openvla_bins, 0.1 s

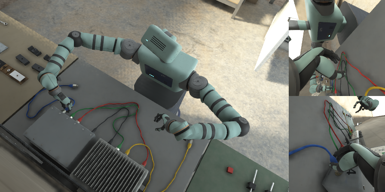R -437 73 1194, -18 72 67, 88 42 -22, 13, tips 16 27 104, 21 54 106, 5 51 105. L 64 146 1080, -60 43 68, 0 85 -53, 34, tips 13 -16 104, 20 -62 105, 5 -63 105. Base. Camera 1141, 9 -53 -85

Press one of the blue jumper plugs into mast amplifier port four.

130 126 130 128 128 128 1 128 128 128 128 128 128 128 128 128 128 129 128 128 128 128 110 128 128 128 128 128 128 128 128 128 128 128 128
